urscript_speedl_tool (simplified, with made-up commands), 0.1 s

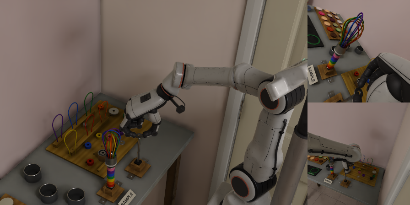R 23 1236 1329, -1 100 -1, -100 -1 -9, 8, tips 24 45 155, 25 87 157, 9 62 99, -14 57 89, -30 56 80. Base. Camera 1395, 4 63 78, 100 -6 0

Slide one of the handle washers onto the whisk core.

speedl(in_tool([-0.004, -0.002, 0.019, 0.00, 0.00, 0.00]), a=5)
rq_move(243)
set_thumb([0.000, 0.000, 0.000])
set_index([0.000, 0.000, 0.000])
set_middle([0.000, 0.000, 0.000])
set_ring([0.000, 0.000, 0.000])
set_little([0.000, 0.000, 0.000])
set_base([0.000, 0.000, 0.00])
